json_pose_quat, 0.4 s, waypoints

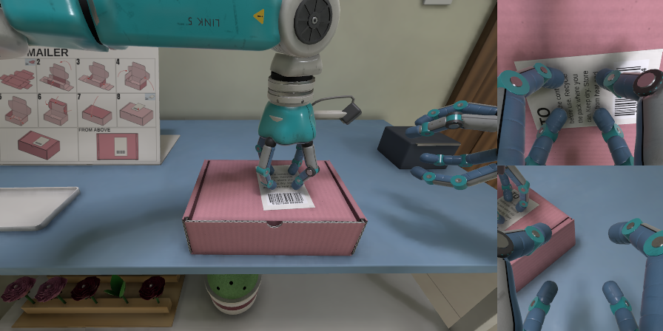R 440 -257 150, 65 63 -43, 27 -72 -64, 66, tips 0 -40 123, 39 0 123, 0 39 123, -39 0 123. L 454 -57 88, 3 -2 -100, -72 -70 -1, 40, tips 0 27 123, 27 0 123, 0 -26 122, -26 0 122. Base. Head 0 32. Camera 165 0 288, 85 0 -53, 0 -100 0
{"right": {"position": [0.440, -0.257, 0.150], "rotation": [0.375, -0.847, 0.009, -0.378], "gripper": 0.066, "thumb": [0.000, -0.040, 0.123], "index": [0.039, 0.000, 0.123], "middle": [0.000, 0.039, 0.123], "ring": [-0.039, 0.000, 0.123]}, "left": {"position": [0.454, -0.057, 0.088], "rotation": [0.002, 0.921, -0.389, 0.015], "gripper": 0.040, "thumb": [0.000, 0.027, 0.123], "index": [0.027, 0.000, 0.123], "middle": [0.000, -0.026, 0.122], "ring": [-0.026, 0.000, 0.122]}, "base": [0.000, 0.000, 0.000], "head": [-0.001, 0.557]}

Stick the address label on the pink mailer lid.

{"right": {"position": [0.442, -0.258, 0.150], "rotation": [0.375, -0.847, 0.010, -0.377], "gripper": 0.065, "middle": [0.000, 0.040, 0.123], "ring": [-0.040, 0.000, 0.123]}, "left": {"position": [0.450, -0.057, 0.097], "rotation": [0.005, 0.921, -0.389, 0.013], "gripper": 0.042, "index": [0.028, 0.000, 0.123], "middle": [0.000, -0.028, 0.124], "ring": [-0.028, 0.000, 0.123]}, "base": [0.000, 0.000, 0.001]}
